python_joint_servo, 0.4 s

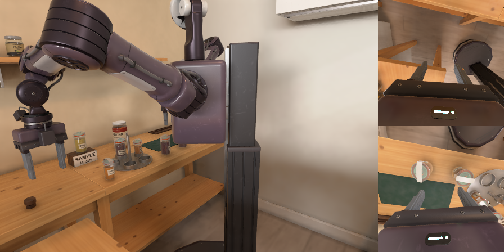R joints 34 133 -55 126 -59 20 -57, 236 -504 176, 0 0 -100, 37 93 0, 84. L joints 136 54 -130 110 -81 23 109, 446 288 235, 0 0 -100, -51 -86 0, 68. Torso joints 619. Base. Camera 6 840 494, 8 -96 -25, -100 -8 -3
right.servo_j([0.585, 2.314, -0.954, 2.203, -1.029, 0.356, -0.994])
right.gripper.move(0.084)
left.servo_j([2.368, 0.939, -2.261, 1.926, -1.414, 0.407, 1.897])
left.gripper.move(0.068)
torso.move(0.619)
base.move(0.000, 0.000, 0.000)

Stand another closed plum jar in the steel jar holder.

right.servo_j([0.654, 2.384, -1.249, 2.147, -0.909, 0.312, -0.979])
left.servo_j([2.366, 0.935, -2.262, 1.922, -1.413, 0.406, 1.896])
